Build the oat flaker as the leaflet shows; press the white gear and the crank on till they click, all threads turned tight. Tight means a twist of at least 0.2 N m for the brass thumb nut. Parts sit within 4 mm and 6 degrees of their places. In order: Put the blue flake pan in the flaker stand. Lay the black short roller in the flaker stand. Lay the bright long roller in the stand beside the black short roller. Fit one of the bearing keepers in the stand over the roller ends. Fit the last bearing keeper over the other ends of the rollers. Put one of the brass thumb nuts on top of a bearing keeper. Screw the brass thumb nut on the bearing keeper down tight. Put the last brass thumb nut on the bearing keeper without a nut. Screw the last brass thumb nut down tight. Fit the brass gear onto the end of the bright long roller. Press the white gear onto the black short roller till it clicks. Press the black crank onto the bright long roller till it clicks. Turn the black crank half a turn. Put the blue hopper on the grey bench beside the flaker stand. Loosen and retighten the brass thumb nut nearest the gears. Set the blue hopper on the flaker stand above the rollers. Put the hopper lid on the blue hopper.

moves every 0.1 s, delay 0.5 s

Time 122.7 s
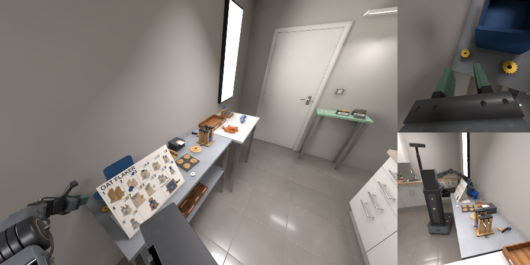C529 R338674374506563577599503489040e391599290 E370529

hold
hold
R500507510
R500514521
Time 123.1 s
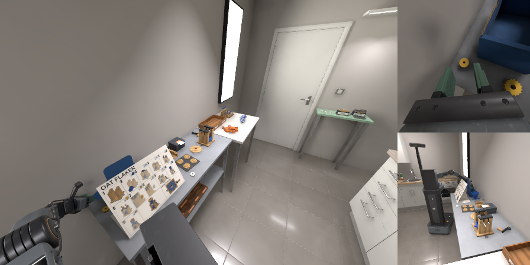C529 R339677377504559581600499496040e392602292 E370529

R501517523500500501500
R501513518500500501500
R501510514
R501509513
R500506508
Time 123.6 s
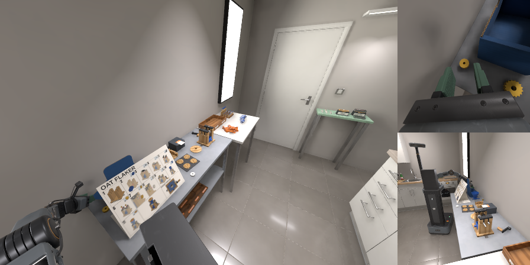C529 R339677379504559581600499496040e392604293 E370529

hold
hold
hold
R500500500500500500460
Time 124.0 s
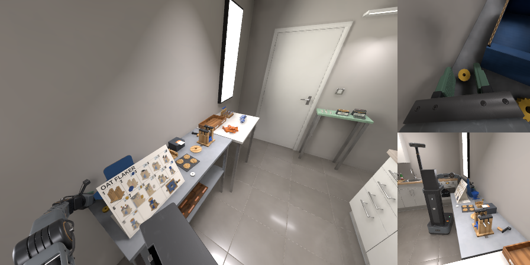C529 R340684388504559581600500495040e393618297 E370529

hold
hold
hold
hold
hold
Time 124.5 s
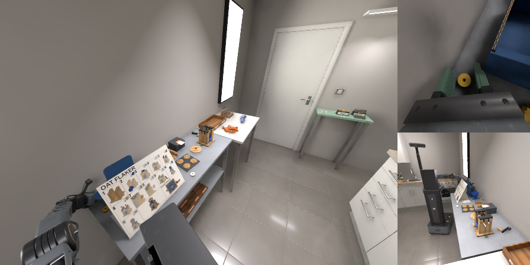C529 R340685389504559581600500496040e393619297 E370529

hold
hold
hold
hold
R500484500
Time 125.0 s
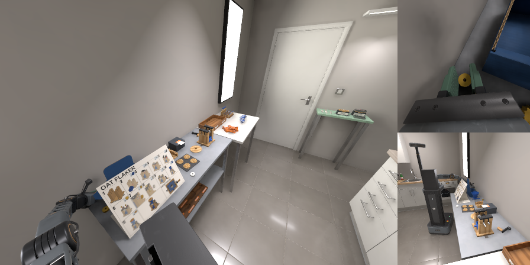C529 R340685389504559581600500495025e393619297 E370529

R500468500
R504456498500499500500
R510454496500498500500
R516449497500497500500
R520449498500497500500
R521448497500497500500
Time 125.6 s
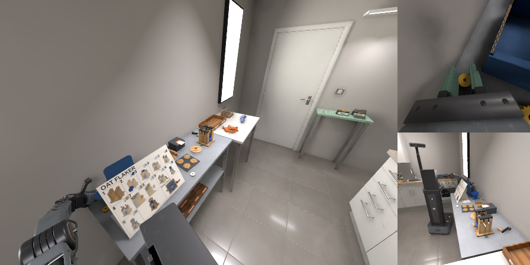C529 R340679389503559581600500496025e394614296 E370529

R520448495501497500500
R520448494501497500500
R519447493500497499500
R519448494500497499500
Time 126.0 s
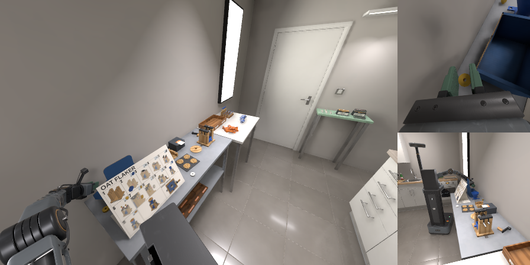C529 R346658388500558581600500500025e399591294 E370529

R519448495500497500500
R519450497500497500500
R518454498501497500500
R514467499501498500500
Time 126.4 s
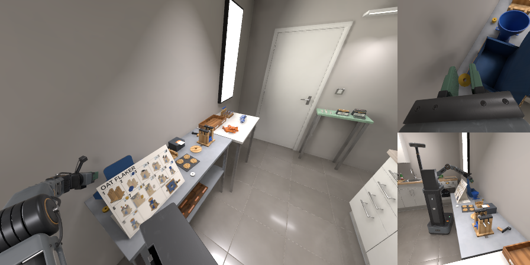C529 R355636385496558582600500505025e408573288 E370529

R508480499500499500500
hold
R500498500
hold
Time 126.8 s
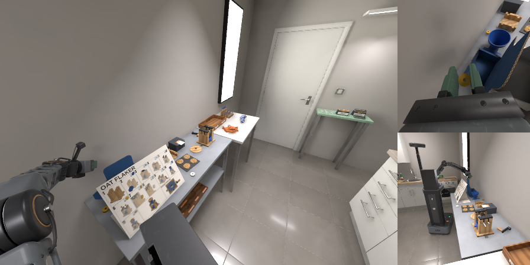C529 R363615383492557582600500510025e418561281 E370529

hold
B498500501
B493500504
B485500509
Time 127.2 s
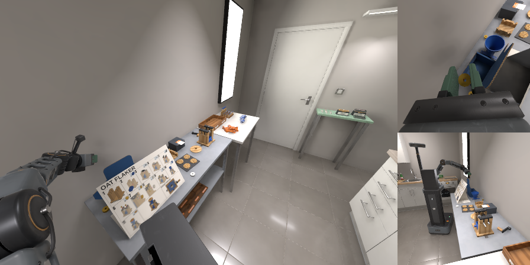C529 R365610383492557581599500510025e420559279 E370529

B476500515
B468499520
B461499524
R500500500 B455499526
B448499529
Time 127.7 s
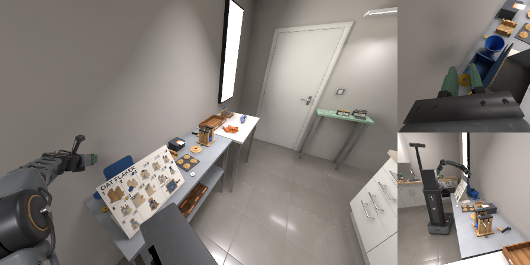C529 R365610383492557582599500510025e421559280 E370529

R500500500 B442498534
B437498538
B434498539
B431497540
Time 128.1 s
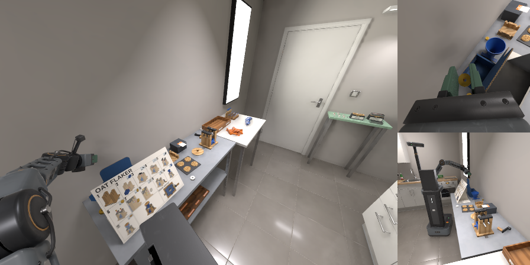C529 R365610383492557582599500510025e422559281 E370529

B430497542
B429497542
B428497541
B429497541
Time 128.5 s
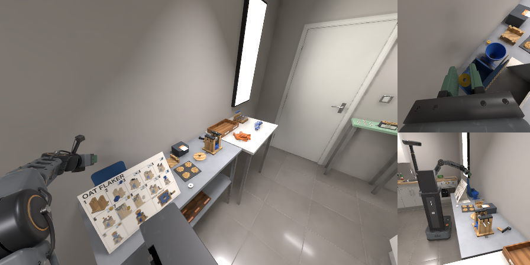C529 R365610383492557582599500510025e422559281 E370529

B431497540
B434497539
B438497536
B442498532
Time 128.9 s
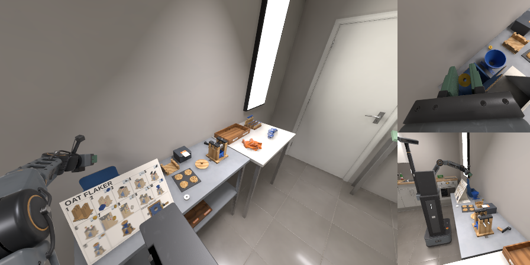C529 R365610383492557582599500510025e420559280 E370529

B447498530
B454498527
B460499523
B467499517
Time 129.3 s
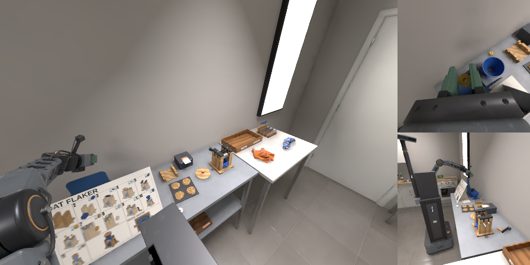C529 R364610383492557581599500510025e422559281 E370529

R501499501 B475499513
B484499510
R499500499 B492499505
B497500499
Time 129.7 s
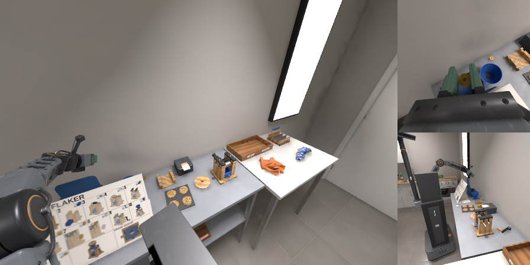C529 R364610383492557581599500510025e421559280 E370529

B495500490
B490500478
R502500501 B484500465
B479500452
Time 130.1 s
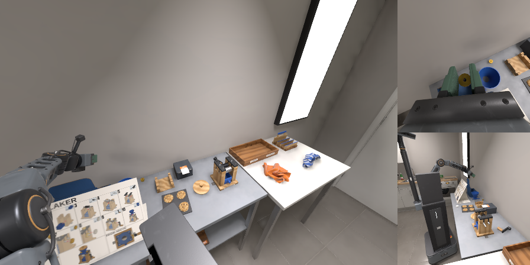C529 R365609383492557581599500510025e420559279 E370529

R501499501 B475501441
R502499501 B472502431
R502500501 B468502424
B466502421
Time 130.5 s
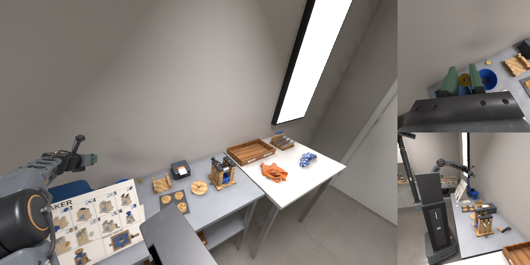C529 R365610383492557582599500510025e421559281 E370529

B465503418
B464503414
B464503416
B465503420
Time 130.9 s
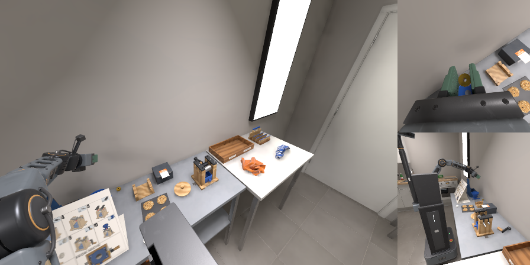C529 R365610383492557581599499510025e420559280 E370529

B467503424
B470503431
B473502440
B477502451
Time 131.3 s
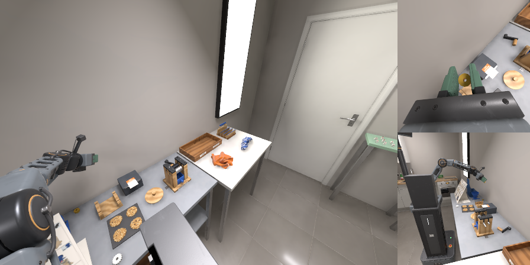C529 R365610384492557581599500510025e422559282 E370529

B482502461
R499499499 B487501471
R498499498 B492501485
hold
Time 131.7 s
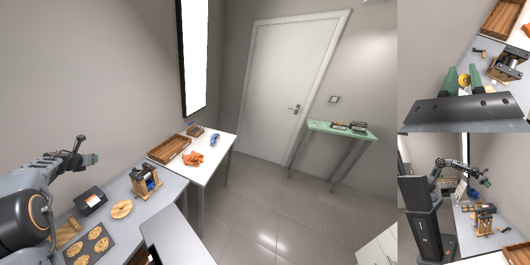C529 R365610383492557581599500510025e422559281 E370529

R499500499
R499500499
hold
hold
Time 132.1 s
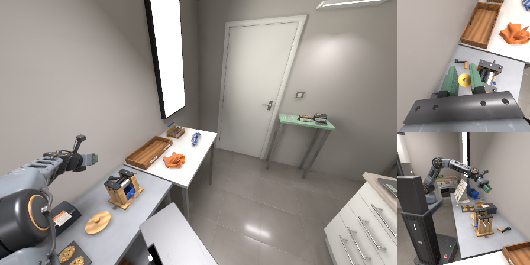C529 R365610383492557581599500511025e420559279 E370529

R508516493500499500500 B500500500
R515531486499499500500
R519538483499498500500
R519538483499498500500
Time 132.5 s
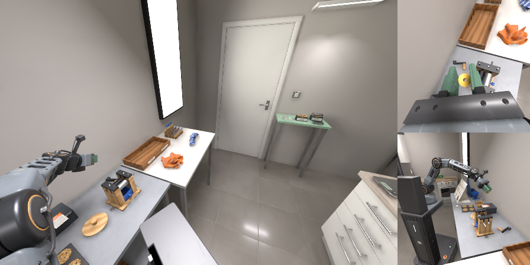C529 R365609383492557582599500510025e420559279 E370529

R518537484498498500500
R517533485
R512524489
R507514494
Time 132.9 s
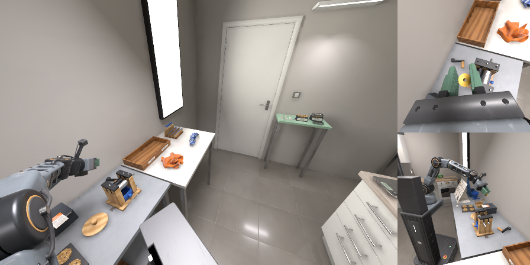C529 R369618380491558581599500512025e422557278 E370529

R503506498
hold
hold
R500500499500499500500
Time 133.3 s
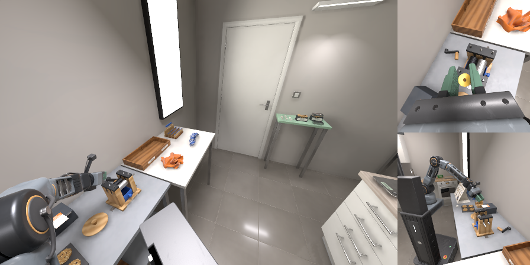C529 R376633373489559580599500514025e424556278 E370529

hold
hold
hold
R500504505
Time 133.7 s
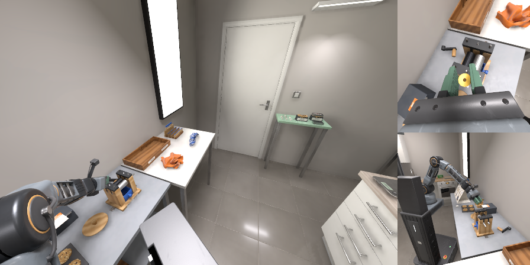C529 R377635372489559580599500514025e424556278 E370529

R499508509
R499511511
R499510511
R499510511500499499500
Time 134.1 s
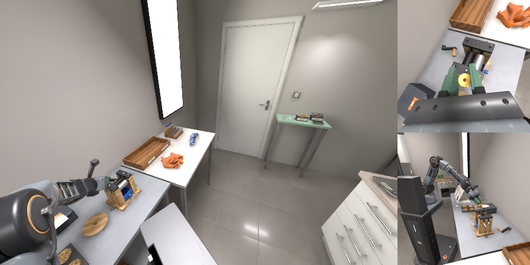C529 R377635372488559580599500515025e424556278 E370529

R499509510
R499508506
R500506502
R500505500
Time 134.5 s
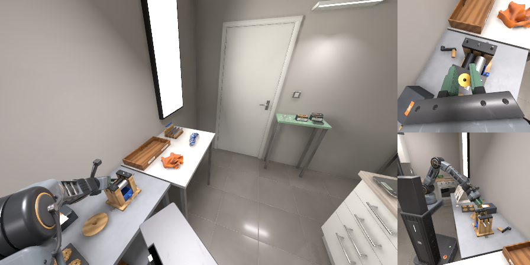C529 R377639376488559580599500515025e422559282 E370529

R500505499
R501505499500500500500
hold
hold
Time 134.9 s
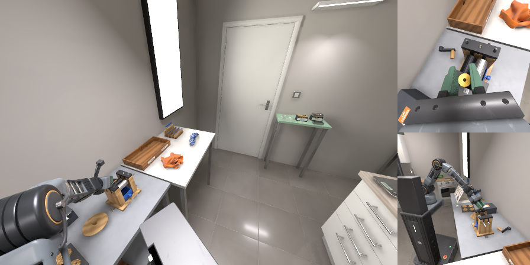C529 R377643379488559580599499516025e421562284 E370529

R501501499500507500500
R502501500500514500500
R502502500500517500500
R502502499500518500500
